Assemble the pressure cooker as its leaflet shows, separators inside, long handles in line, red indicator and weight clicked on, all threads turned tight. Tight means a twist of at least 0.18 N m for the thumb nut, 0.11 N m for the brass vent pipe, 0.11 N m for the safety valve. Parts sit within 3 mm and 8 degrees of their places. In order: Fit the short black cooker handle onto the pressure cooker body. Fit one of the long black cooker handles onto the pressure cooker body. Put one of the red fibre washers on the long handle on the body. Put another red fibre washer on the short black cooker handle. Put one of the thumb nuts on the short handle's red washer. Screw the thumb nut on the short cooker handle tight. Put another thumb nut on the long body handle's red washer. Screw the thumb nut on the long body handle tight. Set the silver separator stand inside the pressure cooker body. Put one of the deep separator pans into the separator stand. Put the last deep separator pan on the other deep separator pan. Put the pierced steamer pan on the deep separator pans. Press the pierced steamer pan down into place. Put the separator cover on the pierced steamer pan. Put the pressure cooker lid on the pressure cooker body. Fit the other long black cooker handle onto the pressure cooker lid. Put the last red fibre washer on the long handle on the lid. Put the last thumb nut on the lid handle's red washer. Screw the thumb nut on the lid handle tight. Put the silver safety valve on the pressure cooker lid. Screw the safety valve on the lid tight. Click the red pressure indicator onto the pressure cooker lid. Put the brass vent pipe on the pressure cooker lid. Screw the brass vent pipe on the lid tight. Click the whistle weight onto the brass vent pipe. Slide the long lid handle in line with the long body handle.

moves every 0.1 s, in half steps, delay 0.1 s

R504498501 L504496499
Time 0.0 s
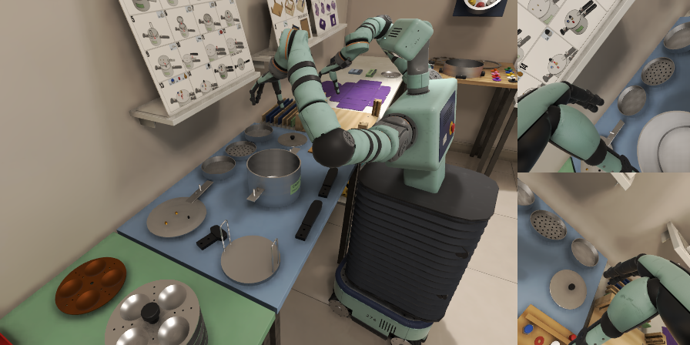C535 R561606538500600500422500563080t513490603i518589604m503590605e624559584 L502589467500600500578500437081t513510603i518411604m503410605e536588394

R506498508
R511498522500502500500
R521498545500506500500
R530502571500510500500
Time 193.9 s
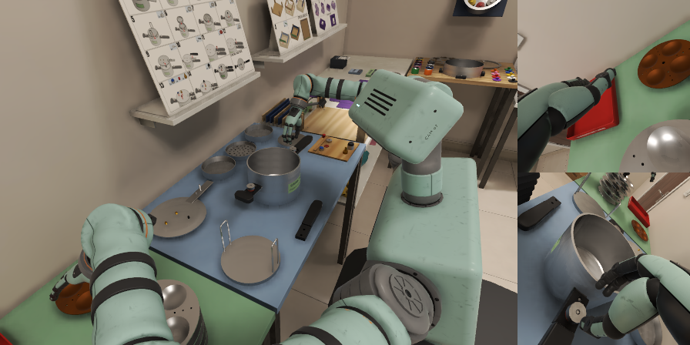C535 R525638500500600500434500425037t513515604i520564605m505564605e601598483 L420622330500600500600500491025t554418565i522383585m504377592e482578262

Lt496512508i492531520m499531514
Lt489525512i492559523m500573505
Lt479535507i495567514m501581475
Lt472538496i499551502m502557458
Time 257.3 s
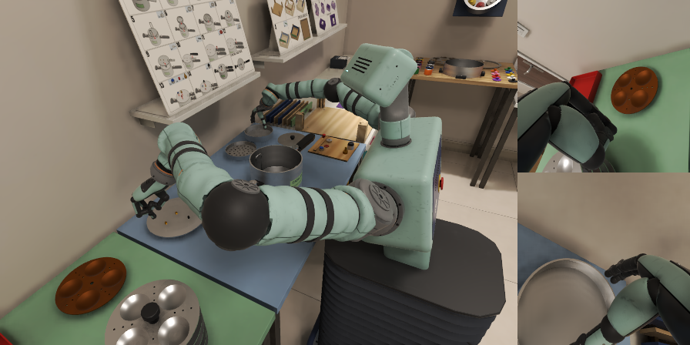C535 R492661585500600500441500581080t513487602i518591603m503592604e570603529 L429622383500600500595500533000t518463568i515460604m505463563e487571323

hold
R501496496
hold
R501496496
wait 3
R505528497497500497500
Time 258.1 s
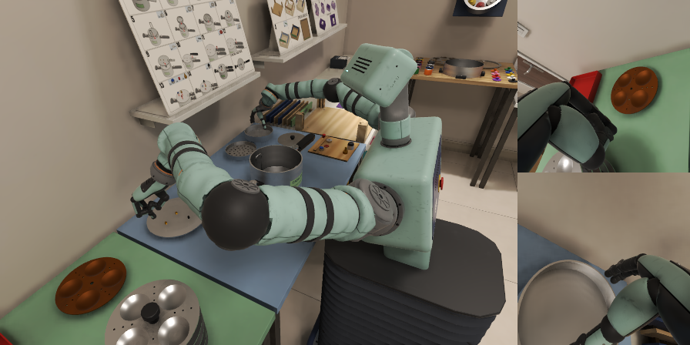C535 R492661584500600500441500581080t513487602i518591603m503592604e569603528 L429622383500600500595500533000t518463568i515460604m505463563e487571323

R505554495493500496500
R503544497
R503522497
R505512497
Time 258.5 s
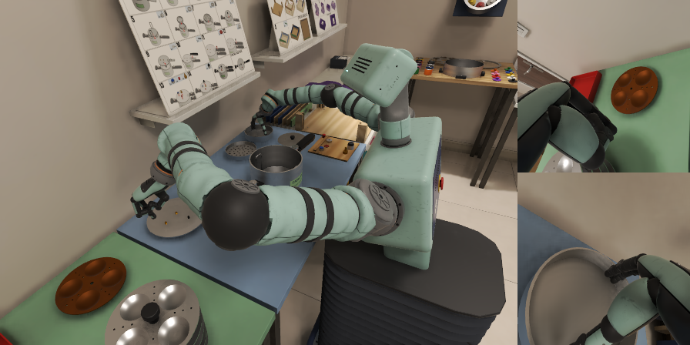C535 R492670584502600496442504581080t513487602i518591603m503592604e567609527 L428622383500600500595500533000t518463568i515460604m505463563e487571323

R505508497t500497498i500504498m500503498
R503506497499500498500t500492495i500509494m500509494
R502508499t500487493i500514491m500514490
R502508499497500497500t498484489i500516489m500518487
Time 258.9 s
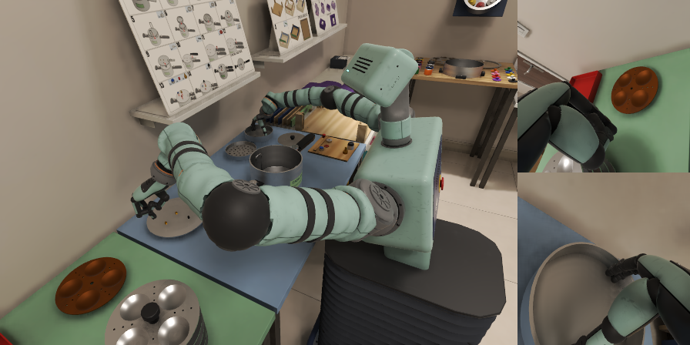C535 R492671584503600496442505581080t513483600i518596600m504596601e565611527 L429621382500600500595500533000t518463568i515460604m505463563e487571323

R502506499t499487490i500512491m500516487
R503506497496500499500t501485487m499520486
R504506495497500497500t501482485i500505496m499523484
R504506493497500497500t503478481i500505496m499524483
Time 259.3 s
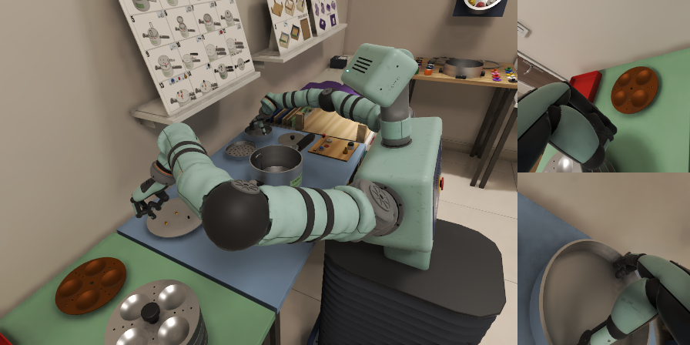C535 R492673584504600494442507581080t510485600i518607592m504600595e564612526 L429622382500600500595500533000t518463568i515460604m505463563e487571323

R504506493t504475479m499524483
R504506493496500499500t504472476i501504497m499524483
R503506490t503469473m499525482
R503506488497498497500t504466469m499526481
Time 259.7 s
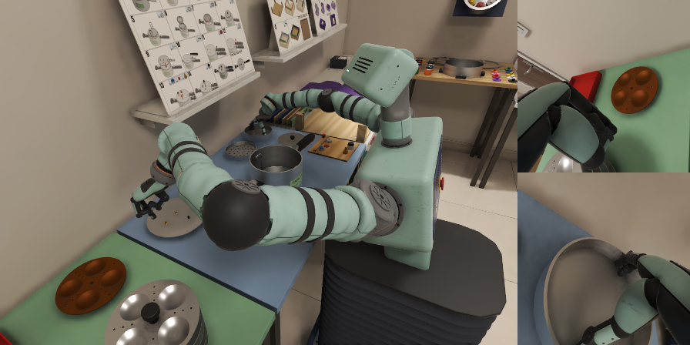C535 R492673583504600493442508581080t509488599i517609590m503602593e564612526 L429622382500600500595500533000t518463568i515460604m505463563e487571323

R505508489t506464466i501504497m499527480
R505508491t507462463m500528479
R505508491t509462462m500529478
Rt512462461m500530477
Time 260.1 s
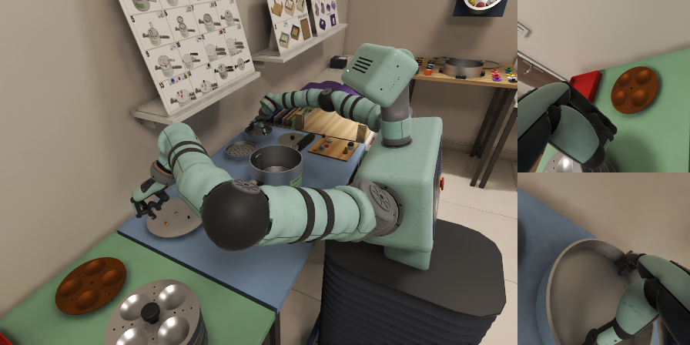C535 R492673582505600493442508581080t504487599i517609590m503603593e564611526 L429622382500600500595500533000t518463568i515460604m505463563e487571323

R506508493t515462462m501531476
Rt516462462m501531475
Ri502505497m501531475
Rt515461462
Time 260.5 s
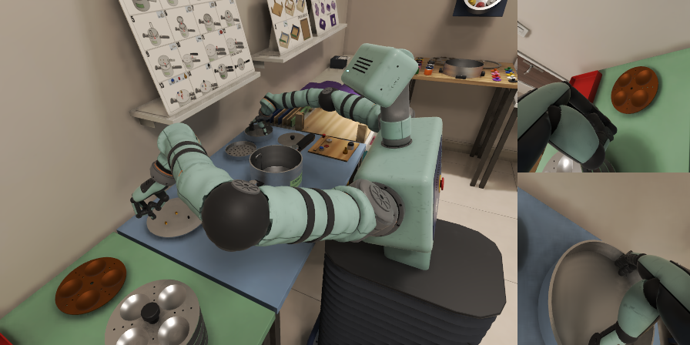C535 R492673582505600493442509581080t502488599i518610590m503605593e564611526 L429622382500600500595500533000t518463568i515460604m505463563e487571323

Rm501531474
R505504495t514461462m501530473
R505500495m501530473
R504494495t513461462i501505496
R504484495498500499500
R505470497t513461462m501529473
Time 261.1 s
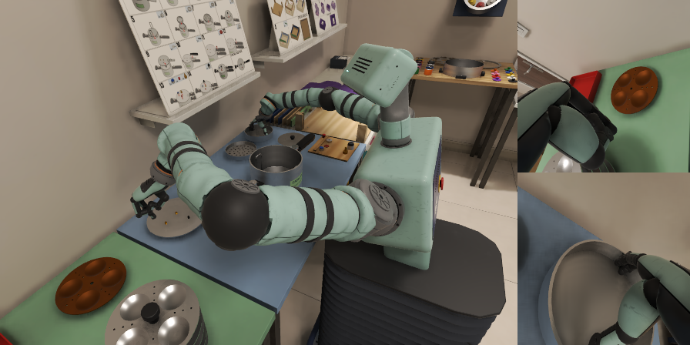C535 R492672582506600492442510581080t501488599i518610590m504606594e565610527 L428622383500600500595500533000t518463568i515460604m505463563e487571323

R505460497t512461462
R505462495t512461462i501505495
R504466495t511461462
R503478497t511461462i500505495
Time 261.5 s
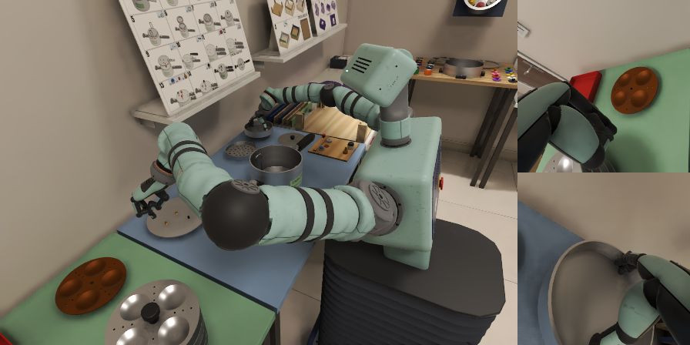C535 R493665582506600492442510581080t501488599i519609590m504606594e566605527 L429621382500600500595500533000t518463568i515460604m505463563e487571323

Rt510461462
Rt510461462
Rt510461462m500529472
Rt510461462
Rt510461462i500506495
Rt510461462
R505496497t510461462m499529472
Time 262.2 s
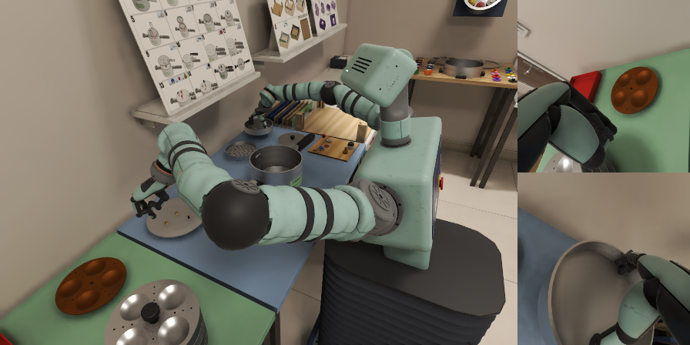C535 R493664582506600492442510581080t501488599i518609590m504606594e566605527 L429622383500600500595500533000t518463568i515460604m505463563e487571323

Rt510461463i500506496
hold
Rt510461463
Rt510461462i500506495
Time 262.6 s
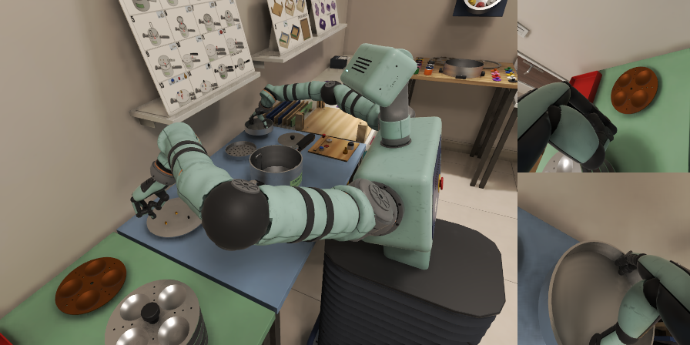C535 R493664582506600492442510581080t501488599i517610590m503606594e567605527 L429622383500600500595500533000t518463568i515460604m505463563e487571323

R508490492t510461462
R517482484500502500500t510461462i501506495m501529472
R529470469500506500500t510461463m501529473
R545458450500510500500
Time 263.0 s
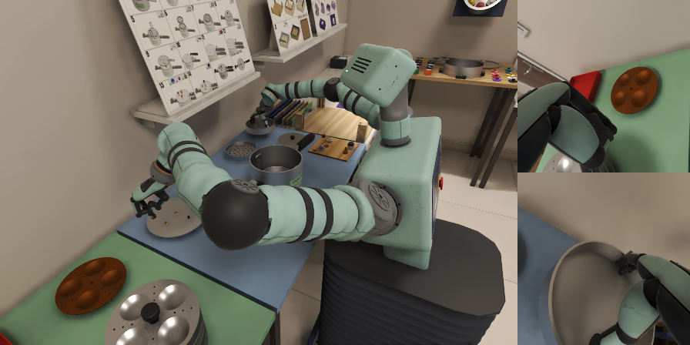C535 R497660577505600492444509583080t501488599i517610590m503606594e573600530 L428622383500600500595500533000t518463568i515460604m505463563e487571323

R551448435500510500500t510461463i501507495m501529473
R548446424500510500500
R541448418498512499500t510461463i501507495m502529473
R535452412499512498500t510461462
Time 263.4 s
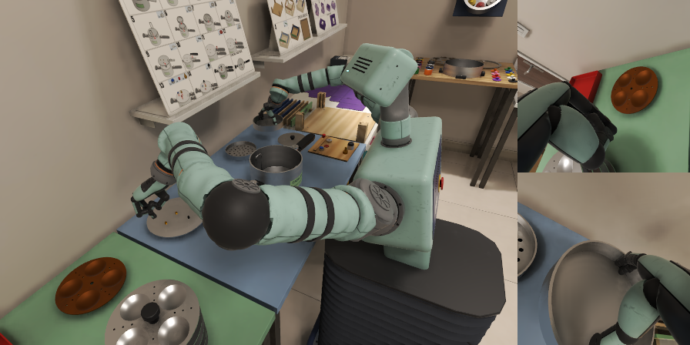C535 R506650563503600493451508587080t501488599i517610590m503607594e588588532 L429621383500600500595500533000t518463568i515460604m505463563e487571323

R526454407499512498500t510461462i502506494
R518458405499512498500t510461462
R511462401499512498500t510461462
R505466400499512498500t510461462
